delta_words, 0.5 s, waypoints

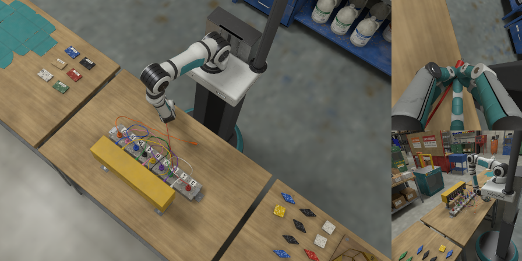R -71 1904 1063, -9 72 69, 97 21 -9, 6, tips 0 -10 145, 10 -3 145, 6 8 145, -6 11 146, -11 -6 146. Base. Camera 1965, 5 90 42, 100 -6 0

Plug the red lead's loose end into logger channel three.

R right 2 up 69 near 42 ccw 12 tipleft 1 close 6t500504498i492503496m495494495r505491494l510505494 B500500500
